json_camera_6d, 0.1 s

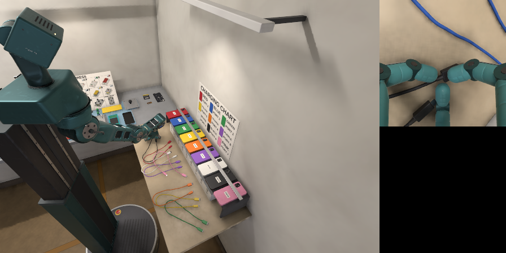R -285 78 1418, -15 36 92, 73 -59 35, 15, tips 0 -16 137, 14 8 136, -14 8 136. Base. Camera 1016, 3 -74 -67
{"arm": {"position": [-0.285, 0.078, 1.418], "rotation": [-0.670, -0.722, 0.175, 0.727, -0.589, 0.353], "gripper": 0.015, "thumb": [0.000, -0.016, 0.137], "index": [0.014, 0.008, 0.136], "middle": [-0.014, 0.008, 0.136]}, "base": [0.000, 0.000, 0.000]}

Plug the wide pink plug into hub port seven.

{"arm": {"position": [-0.285, 0.078, 1.418], "rotation": [-0.669, -0.722, 0.176, 0.728, -0.588, 0.352], "gripper": 0.015, "thumb": [0.000, -0.015, 0.137], "index": [0.013, 0.007, 0.136], "middle": [-0.014, 0.008, 0.136]}, "base": [0.000, 0.000, 0.000]}
